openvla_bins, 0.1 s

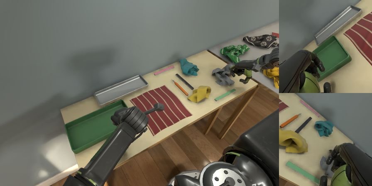R 507 -70 866, 3 68 73, -48 -63 61, 16, tips 17 25 106, 17 69 108, 6 44 74, -10 40 66, -22 39 59. L -48 140 691, 3 68 73, 50 63 -60, 15, tips 17 -26 106, 17 -68 107, 6 -43 74, -10 -40 66, -22 -39 60. Base. Camera 1515, -2 -68 -74

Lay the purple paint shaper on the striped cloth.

126 132 135 128 128 128 44 128 128 128 128 128 128 128 128 128 128 128 128 128 128 128 119 139 128 128 128 128 39 128 128 128 128 128 128 128 128 128 128 128 128 128 128 128 128 128 128
